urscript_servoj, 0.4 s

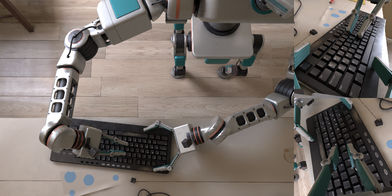R joints 107 67 -54 68 -96 114 -106, 697 -470 37, 10 71 -70, 96 -26 -13, 24. L joints 104 -15 -68 63 -125 39 -22, 701 -366 23, 24 -90 -37, -97 -25 0, 141. Torso joints 53. Camera 749 -370 1047, -24 -1 -97, -1 100 -1
servoj([1.8757, 1.1633, -0.9428, 1.1884, -1.6704, 1.9879, -1.8551]) # right
rq_move(212) # right
servoj([1.8190, -0.2566, -1.1871, 1.0912, -2.1845, 0.6819, -0.3878]) # left
rq_move(5) # left
set_torso([0.053])

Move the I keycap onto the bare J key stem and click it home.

servoj([1.7962, 1.2265, -0.8805, 1.3074, -1.6090, 1.8327, -1.8182]) # right
rq_move(203) # right
servoj([1.8178, -0.2667, -1.2039, 1.0575, -2.2197, 0.6859, -0.3665]) # left
rq_move(8) # left
set_torso([0.050])
